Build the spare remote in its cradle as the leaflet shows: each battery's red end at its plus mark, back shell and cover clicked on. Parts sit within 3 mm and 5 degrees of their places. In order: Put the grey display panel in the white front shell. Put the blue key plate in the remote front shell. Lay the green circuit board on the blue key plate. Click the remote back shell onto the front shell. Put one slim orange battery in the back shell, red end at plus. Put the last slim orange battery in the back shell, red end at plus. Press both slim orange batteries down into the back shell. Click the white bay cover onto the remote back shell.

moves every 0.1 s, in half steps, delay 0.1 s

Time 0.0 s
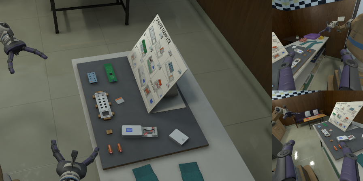C546 R462735405496531595598521497126t500426646i500574647e451737291 L403730502565510425425498434126t500575646i500426647e310738526

R498498498 L498498498
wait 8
L502498500502500500500t500499500i500501500
L521506506513500498500t500488500i500512500
L547516512527502499500i500512500
L572526517541504497500t500489500i500511500
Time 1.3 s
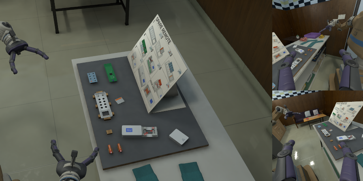C546 R462735405496531595598521497126t500426646i500574647e451737291 L406731503565514425424502435119t500568647i500433647e312737527

L588534518553506497500t500493500i500511500e589436526
L591540514560508496500t500494500i500511500e590428520
L584542509561510499500t500495500i500511500e585426511
L567538502553512499500t500494500i500511500e575440501
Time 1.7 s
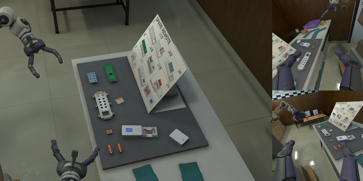C546 R463735405496531595598521497126t500426646i500574647e451737291 L424740507561539431421526445095t500557646i500446647e329725532

L553534499547512500500t500493500i500511496e565450498
L535524496535510500500t500492500i500511492e546468492
L521514496524506500500t500492500i500512486e530480493
L509506497t500492497i500506491e513488496
